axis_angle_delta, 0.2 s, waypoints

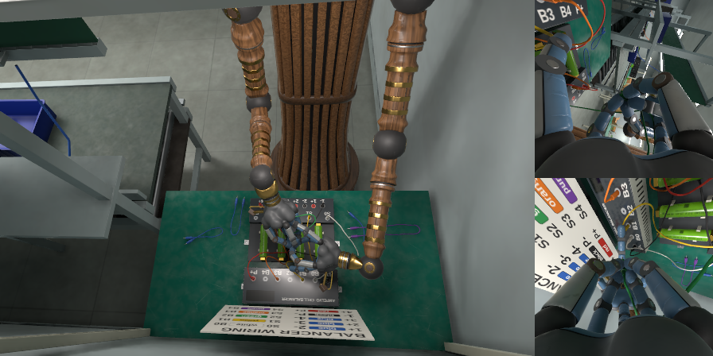R 680 -107 273, 59 33 -74, -51 86 -3, 6, tips 0 -12 180, 13 0 182, 0 14 180, -14 3 182. L 694 -108 255, -26 -94 -21, 78 -34 53, 4, tips 0 11 162, 116 0 177, 2 -12 161, -116 0 177. Base. Camera 934 -63 1466, -39 -11 -92, -4 99 -10

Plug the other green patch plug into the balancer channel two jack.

right position: 0.2 0.1 -0.1; rotation: 0.89 -0.40 0.24 0.7; gripper: 0.0; thumb: 0.0 1.9 -1.2; index: -3.1 0.0 -2.2; middle: 0.0 -2.9 -1.9; ring: 3.3 -0.3 -2.2
left position: -0.2 -0.2 0.0; rotation: 0.39 -0.29 0.87 0.7; gripper: 0.9; thumb: 0.0 0.3 0.0; index: 0.1 0.0 -0.1; middle: 0.0 -0.3 0.0; ring: -0.1 0.0 -0.1
base: 0.0 0.0 0.0
